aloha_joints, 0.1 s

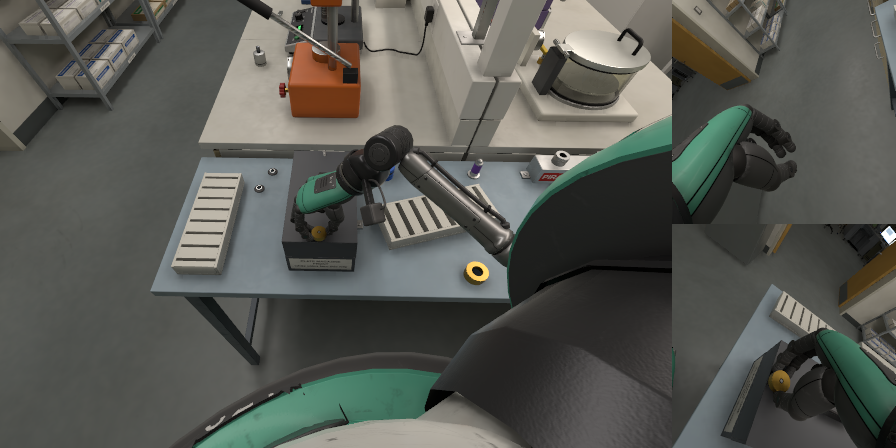R joints -2 32 -8 119 54 -77 -33, 373 -168 136, -2 1 -100, 55 84 0, 18, tips 9 30 124, 25 62 125, 6 63 125, -10 40 62, -21 40 56. L joints -10 36 37 127 49 -92 -3, 362 429 278, 1 1 -100, -100 0 -1, 9, tips 14 -35 124, 23 -59 126, 6 -59 125, -10 -41 66, -21 -40 59. Torso joints 441. Base. Head -29 54. Camera 64 -35 630, 51 -28 -81, -48 -88 0
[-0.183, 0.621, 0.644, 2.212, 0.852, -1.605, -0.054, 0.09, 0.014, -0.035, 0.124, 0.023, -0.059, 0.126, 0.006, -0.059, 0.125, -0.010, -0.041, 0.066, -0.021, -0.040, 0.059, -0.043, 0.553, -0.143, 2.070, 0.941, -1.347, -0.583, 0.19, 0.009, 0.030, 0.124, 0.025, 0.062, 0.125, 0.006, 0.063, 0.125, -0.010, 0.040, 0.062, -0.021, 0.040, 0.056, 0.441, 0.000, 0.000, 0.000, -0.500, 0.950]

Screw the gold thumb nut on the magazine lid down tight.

[-0.181, 0.622, 0.641, 2.212, 0.850, -1.605, -0.052, 0.09, 0.014, -0.035, 0.124, 0.023, -0.059, 0.126, 0.007, -0.059, 0.125, -0.010, -0.041, 0.066, -0.021, -0.040, 0.059, -0.092, 0.522, -0.129, 2.127, 0.801, -1.319, -0.404, 0.02, 0.020, 0.062, 0.111, 0.021, 0.047, 0.120, 0.006, 0.048, 0.118, -0.010, 0.040, 0.059, -0.021, 0.040, 0.055, 0.441, 0.000, 0.000, 0.000, -0.499, 0.950]
